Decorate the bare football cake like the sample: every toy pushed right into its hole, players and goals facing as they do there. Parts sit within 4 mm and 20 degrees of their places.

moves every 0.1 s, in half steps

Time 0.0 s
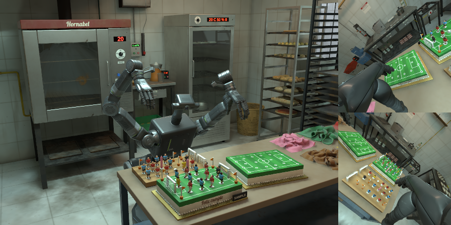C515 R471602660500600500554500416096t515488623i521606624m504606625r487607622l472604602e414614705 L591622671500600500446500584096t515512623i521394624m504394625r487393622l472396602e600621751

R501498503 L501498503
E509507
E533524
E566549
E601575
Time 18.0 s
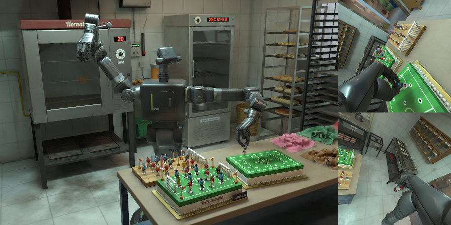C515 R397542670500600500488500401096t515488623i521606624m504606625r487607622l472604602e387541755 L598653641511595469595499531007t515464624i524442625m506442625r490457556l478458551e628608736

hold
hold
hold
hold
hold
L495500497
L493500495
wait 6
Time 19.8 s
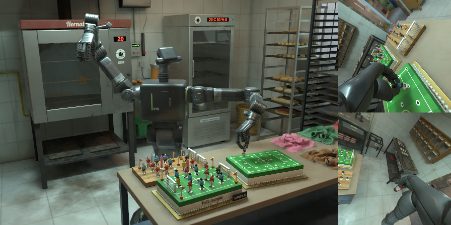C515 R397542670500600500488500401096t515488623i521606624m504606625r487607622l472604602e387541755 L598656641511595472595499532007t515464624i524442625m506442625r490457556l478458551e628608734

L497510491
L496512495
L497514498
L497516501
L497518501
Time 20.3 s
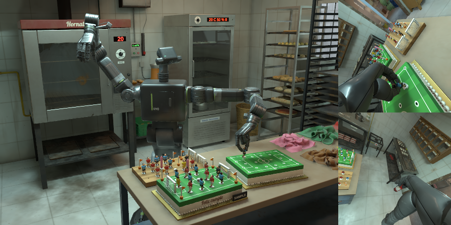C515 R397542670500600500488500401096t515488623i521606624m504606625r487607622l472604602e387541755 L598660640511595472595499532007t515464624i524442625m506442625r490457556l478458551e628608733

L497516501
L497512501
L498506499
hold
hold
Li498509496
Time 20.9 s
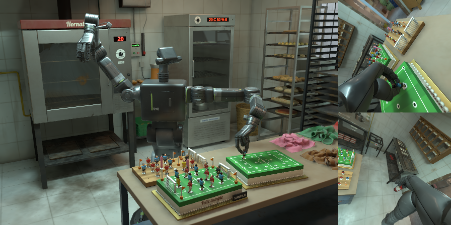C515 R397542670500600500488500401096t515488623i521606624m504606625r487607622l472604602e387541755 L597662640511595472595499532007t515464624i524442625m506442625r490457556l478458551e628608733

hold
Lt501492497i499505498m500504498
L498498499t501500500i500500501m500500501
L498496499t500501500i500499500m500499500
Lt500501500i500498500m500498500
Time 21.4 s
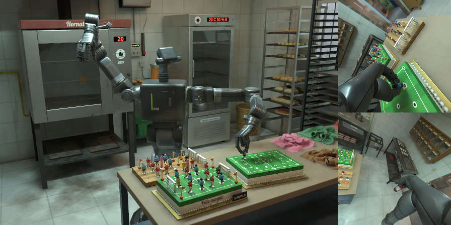C515 R397542670500600500488500401096t515488623i521606624m504606625r487607622l472604602e387541755 L597662640511595472595499532010t515466624i524441626m506442626r490457556l478458551e628608733

Lt500501500i500498500m500498500
Lt500502500i500497500m500497500
L498494499t500507500i500493500m500492500r500502504l500501503
L498486499i500493500r500501504
L498476499r500502507l501502506
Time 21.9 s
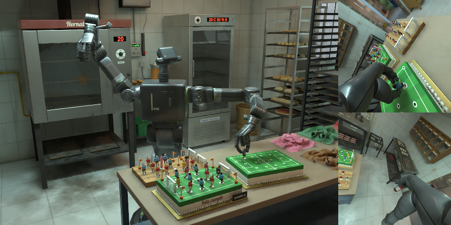C515 R397542670500600500488500401096t515488623i521606624m504606625r487607622l472604602e387541755 L598661640511595472595499532023t515472624i524435625m507434626r490458559l478459553e628608733

L497468501
L492464502500502500500r500500504l500500503
L482460502500508500500r500500502l500500502
L462458503500520500500r500500502
L435456506500536500500
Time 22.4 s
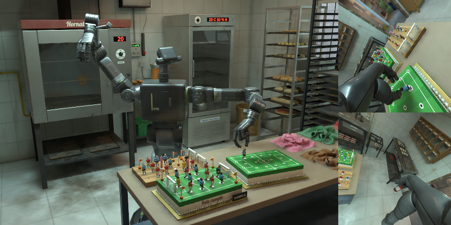C515 R398542670500600500488500401096t515488623i521606624m504606625r487607622l472604602e387541754 L595653641509595471596499527026t515474624i524433626m507432626r490459564l478461558e628608733

L408454510500552500500l501500501
L386456514498564499500r500501501
L374460513497570501500
Re500500500 L369464514499574502500r500500501e477482414
L369472514499574502500e470476406
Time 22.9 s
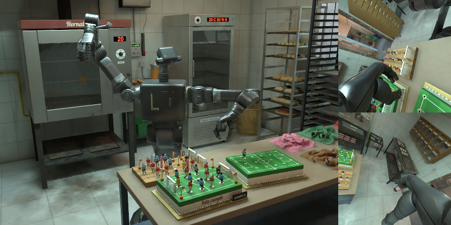C515 R397542670500600500488500401096t515488623i521606624m504606625r487607622l472604602e388541754 L568643644493595469597499476026t515474624i524433626m507432626r490460566l479461559e625606718

L369478514499574502500e460474400
L369490514501572503500e450480393
L370500512501574503500
L378514511499568502500
L392530508499560502500
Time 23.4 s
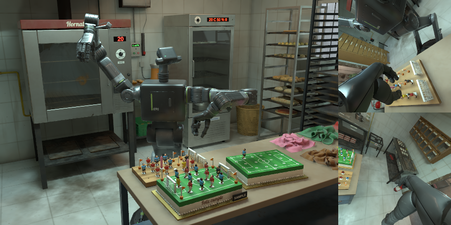C515 R397542670500600500488500401096t515488623i521606624m504606625r487607622l472604602e388541754 L536641647475594478565499424026t515474624i524433626m507432626r490460566l479461559e612602693

L418548507501546503500
L445564506501532503500e460516456
L471574504499518502500
L488578504
L499570502
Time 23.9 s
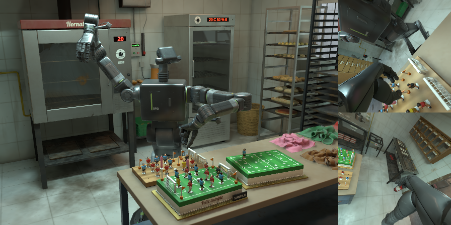C515 R397542670500600500488500401096t515488623i521606624m504606625r487607622l472604602e387541755 L523657649470594485544500410026t515474624i524433626m507432626r490460566l479461559e603606681

L502552501
L501532498
L500516500
L500508500
hold
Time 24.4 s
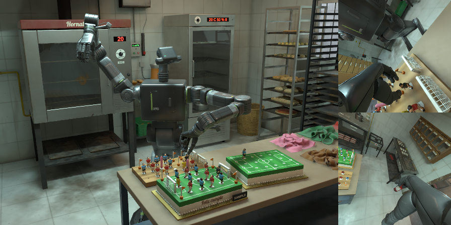C515 R397542670500600500488500401096t515488623i521606624m504606625r487607622l472604602e387541755 L523665649470594485544500410026t515474624i524433626m507432626r490460566l479461559e603610681

hold
hold
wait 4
L503498502
hold
hold
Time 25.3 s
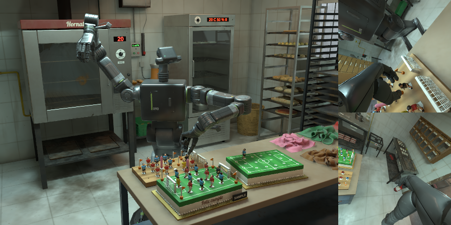C515 R397542670500600500488500401096t515488623i521606624m504606625r487607622l472604602e387541755 L524665649470594485544500410026t515474624i524433626m507432626r490460566l479461559e603610682

L499498502
hold
hold
L498516499502502501500t500495500i500506500m500506500
L497530501502504501500
L497538501t500495500i500506500m500506500
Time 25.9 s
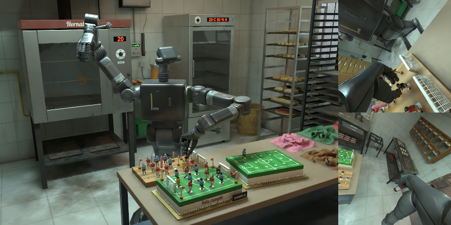C515 R397542670500600500488500401096t515488623i521606624m504606625r487607622l472604602e387541755 L523669649469594486543501410017t515470624i524438626m507438626r490460566l479461559e602611681

L500532500t500496500i500506500m500506500e498508499
L500520500t500496500i500506500m500506500e500504500
L500510500t500496500i500506500m500506500
Lt500501500i500505500
Lt500493498i499504498m499503498r500500499
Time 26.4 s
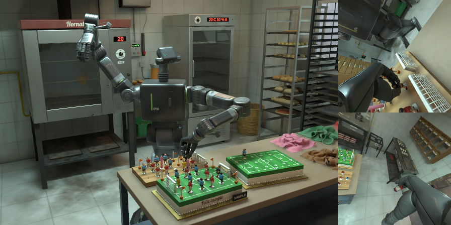C515 R397542670500600500488500401096t515488623i521606624m504606625r487607622l472604602e387541755 L523672649469594486543501410009t515469625i524444626m507444626r490460566l479461559e602613681

Lt501486495i499506497m499505496r500500497l500500498
Lt502480493i498507496m499507495
L500496500t502482494r500500497l501500497
L500492500i498509497m500508497r500500497
L502482501l501499498
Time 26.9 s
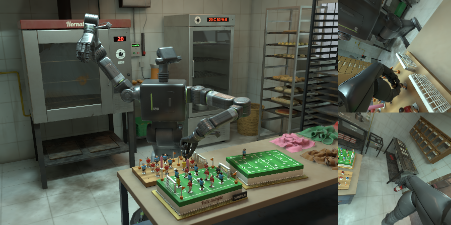C515 R397542670500600500488500401096t515488623i521606624m504606625r487607622l472604602e387541755 L523672649469594486543501410007t515466624i524444625m506444625r490460562l479460556e602613681

L501474503r500500497l500500498
L500462500
L500454500r500499497l500500498
L512448496500494500500e514474512
L526446494500486500500r500499497l500499498
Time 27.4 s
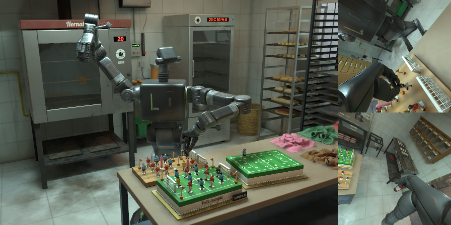C515 R397542670500600500488500401096t515488623i521606624m504606625r487607622l472604602e387541755 L524662648469594485545500411005t515464624i524445625m507444625r490459558l479460553e603609681

L552446485500472500500
L575448479500458500500
L603454471498442499500t502485495r500499499l500499499
L619460465498432499500
L627470461498428499500
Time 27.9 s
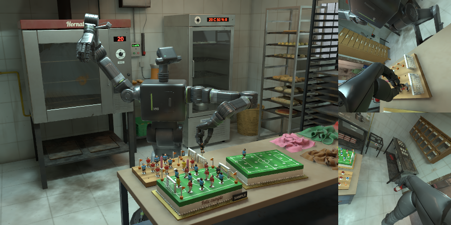C515 R397542670500600500488500401096t515488623i521606624m504606625r487607622l472604602e387541755 L546651642479594473578500437005t515464624i524445625m507444625r490458556l478458551e615606696

L628478459500426500500r499499499
L629486458500426500500
L627492456499426497500
L627498456499426497500
L624502457499426497500
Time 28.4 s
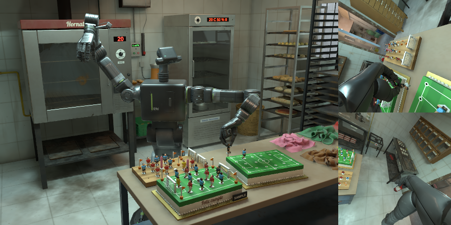C515 R397542670500600500488500401096t515488623i521606624m504606625r487607622l472604602e387541755 L578649631499594466600499494005t515464624i524445625m507444625r490457556l478458551e624607714

L611506462499434497500
L590508468499446497500
L563508475498462499500
L540510484500476500500
L517510492500488500500
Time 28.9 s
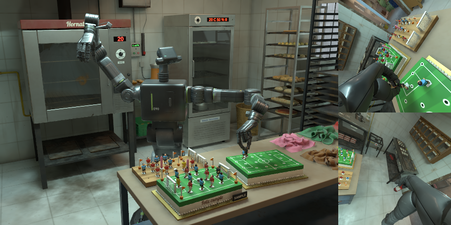C515 R397542670500600500488500401096t515488623i521606624m504606625r487607622l472604602e387541755 L597651625511594468595499530005t515464624i524445625m507444625r490457556l478458551e626607720

L505510496
L498508499
L497506501
hold
hold
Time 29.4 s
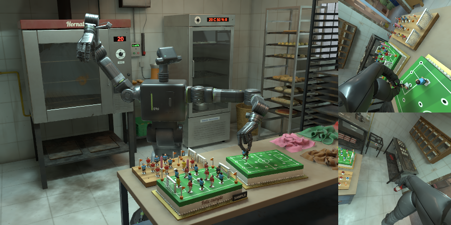C515 R397542670500600500488500401096t515488623i521606624m504606625r487607622l472604602e387541755 L597653625512594468595499531005t515464624i524445625m507444625r490457556l478458551e626607720

hold
hold
hold
hold
hold
L497498498
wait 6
L497496501494496498500
L495492504489494498500
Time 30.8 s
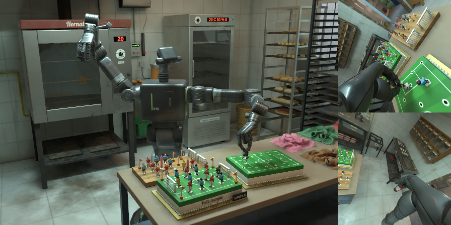C515 R397542670500600500488500401096t515488623i521606624m504606625r487607622l472604602e387541755 L597653625513593466595499532005t515464624i524445625m507444625r490457556l478458551e626607721

L495492504485492497500
L492496504484490499500
L493504503484490499500
L493508503486492500500
L494506501491496499500
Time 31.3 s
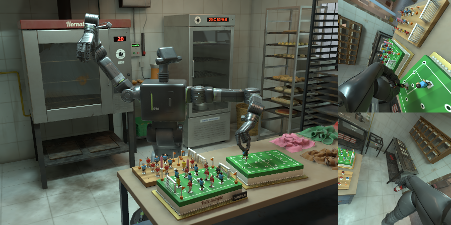C515 R397542670500600500488500401096t515488623i521606624m504606625r487607622l472604602e387541755 L596653625516589457592502538005t515464624i524445625m507444625r490457556l478458551e627607727

L497502501496498499500
hold
hold
hold
L495500497509496494500
L495504494517494492500t503485495
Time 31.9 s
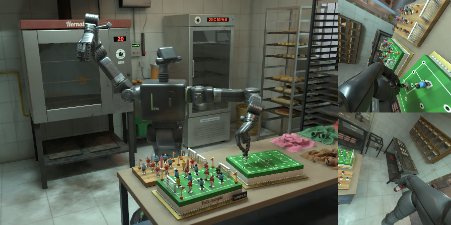C515 R398542670500600500488500401096t515488623i521606624m504606625r487607622l472604602e387541755 L596654625519589458591499540005t515464624i524445625m507444625r490457556l478458551e627607728

L494506491515496493500
L497506493
L499508494501500498500
L498508492
L497510491
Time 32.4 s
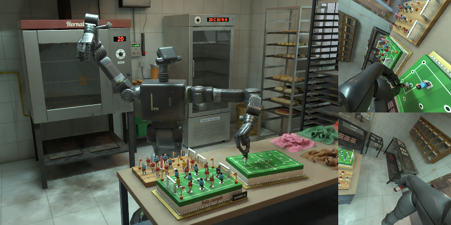C515 R397542670500600500488500401096t515488623i521606624m504606625r487607622l472604602e387541755 L595655624521590463591496541005t515464624i524445625m507444625r490457556l478458551e626608723

L497514491
L499518494
L501522498
L502528501
L502532501
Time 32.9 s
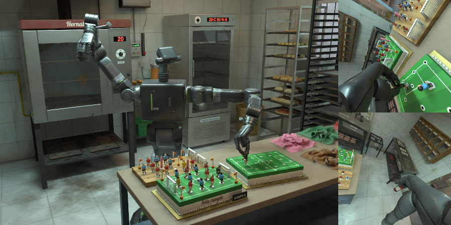C515 R397542671500600500488500401096t515488623i521606624m504606625r487607622l472604602e387541755 L595657623521590461591496541004t515464624i524445625m506445625r490457556l478458551e626608723

L502534501
L503534502t502485495
L504532501
hold
hold
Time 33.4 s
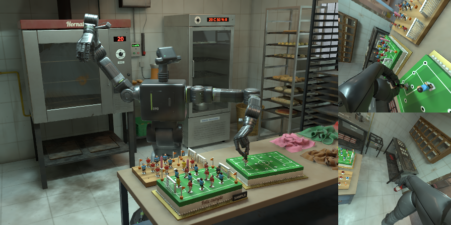C515 R397542671500600500488500401096t515488623i521606624m504606625r487607622l472604602e387541754 L594658623522589461591496541004t513465624i523446625m506444625r490457556l478458551e626608722

L506530502t503489497i499505498m499506498
Lt503492498i499503499m500504499r500500501l501500501
L506526502
L504520501r500500502l501501502
L504510501
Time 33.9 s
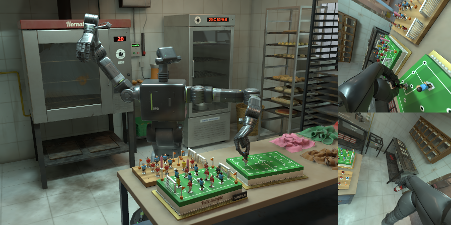C515 R397542670500600500488500401096t515488623i521606624m504606625r487607622l472604602e387541754 L595658623522590461591496541005t511465623i523446625m507444625r490458558l479459553e626608722

L504496501
L504484501t504490497i500504498m499505497
L502474501t503488497i499505498m499506497
L500470500
L497476501t502486496i499507498m500507497r500500499l500500499
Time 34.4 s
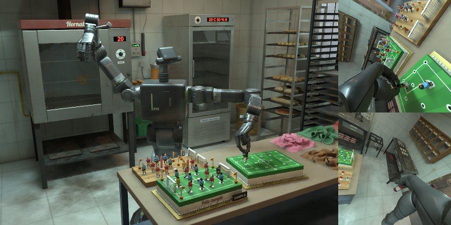C515 R398542670500600500488500401096t515488623i521606624m504606625r487607622l472604602e388541755 L596654623522590463591495541005t513465624i523445625m506444625r490458558l479459553e626608723

L496486499
Lt502485495i498508497
hold
Li498507497m499508496r500499499l500499499
hold
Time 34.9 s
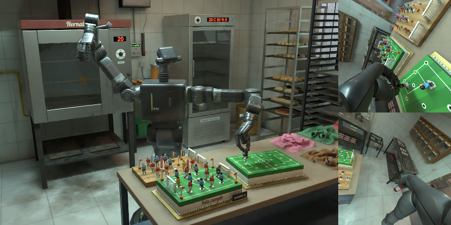C515 R397542670500600500488500401096t515488623i521606624m504606625r487607622l472604602e387541755 L595653623521590463591495541005t513465624i523446625m507444625r490457557l478459552e626608723

hold
L499492504501494498500
L499488509499488497500
L498490511501484496500
L498498511501486496500
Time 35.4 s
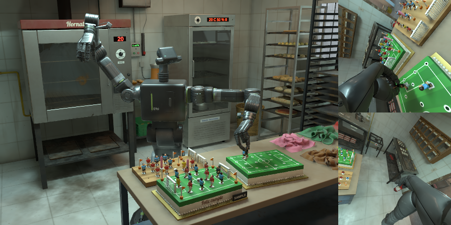C515 R397542670500600500488500401096t515488623i521606624m504606625r487607622l472604602e387541755 L595652625526590465587494548005t513465624i523446625m507444625r490457556l478458551e627607724

hold
L498500503500496500500t501485494r500500499
hold
hold
hold
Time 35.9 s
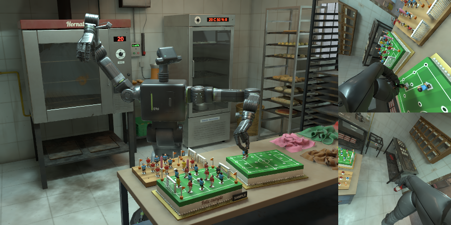C515 R397542670500600500488500401096t515488623i521606624m504606625r487607622l472604602e387541755 L595652625527590466586493551005t512465623i523446625m507444625r490457556l478458551e627607725

hold
hold
L500500500
hold
hold
L498500499
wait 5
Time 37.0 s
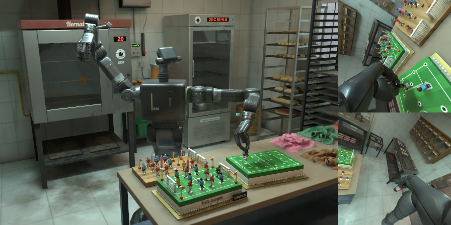C515 R397542670500600500488500401096t515488623i521606624m504606625r487607622l472604602e387541755 L596652626527590466586493550005t512465623i523446625m507444625r490457556l478458551e627607725

L496506502497498501500
L496512502495494504500
L497514501
L499512494498498503500
L500510490
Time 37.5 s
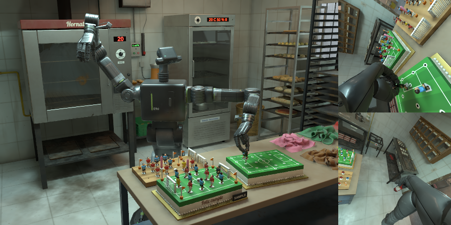C515 R397542670500600500488500401096t515488623i521606624m504606625r487607622l472604602e387541755 L595655625526590464585496553005t512465623i523446625m507444625r490457556l478458551e627607726

L500510490t501485495
L497510493
L497514498
L499518502
L499520502
